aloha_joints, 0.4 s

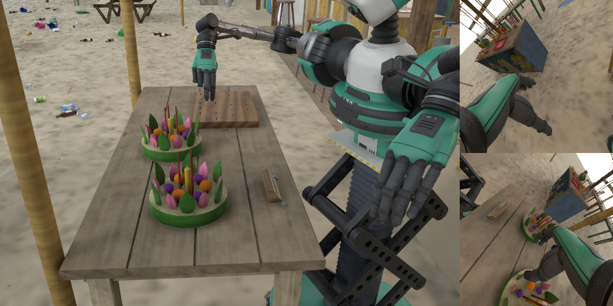R joints 119 101 -98 112 119 -82 -55, 365 -382 216, 2 -3 -100, 38 92 -2, 70, tips 15 4 125, 24 89 125, 6 89 125, -10 40 66, -22 39 60. L joints 83 113 -52 136 86 -78 47, 349 400 281, -1 0 -100, -94 -34 0, 96, tips 15 12 123, 21 -106 124, 4 -106 125, -13 -107 122, -28 -104 102. Torso joints 259. Base. Camera 788 763 612, -35 -82 -45, -92 40 0
[1.445, 1.978, -0.903, 2.375, 1.499, -1.368, 0.818, 1.00, 0.015, 0.012, 0.123, 0.021, -0.106, 0.124, 0.004, -0.106, 0.125, -0.013, -0.107, 0.122, -0.028, -0.104, 0.102, 2.069, 1.767, -1.719, 1.963, 2.084, -1.427, -0.960, 0.73, 0.015, 0.004, 0.125, 0.024, 0.089, 0.125, 0.006, 0.089, 0.125, -0.010, 0.040, 0.066, -0.022, 0.039, 0.060, 0.259, 0.000, 0.000, 0.000]

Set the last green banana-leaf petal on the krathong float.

[1.444, 1.977, -0.904, 2.375, 1.496, -1.367, 0.819, 1.00, 0.015, 0.012, 0.123, 0.021, -0.106, 0.124, 0.004, -0.106, 0.125, -0.013, -0.107, 0.122, -0.028, -0.104, 0.102, 2.121, 1.930, -1.717, 2.078, 1.988, -1.395, -0.725, 0.73, 0.015, 0.004, 0.125, 0.024, 0.089, 0.125, 0.006, 0.089, 0.125, -0.010, 0.040, 0.066, -0.021, 0.039, 0.059, 0.260, 0.000, 0.000, 0.000]
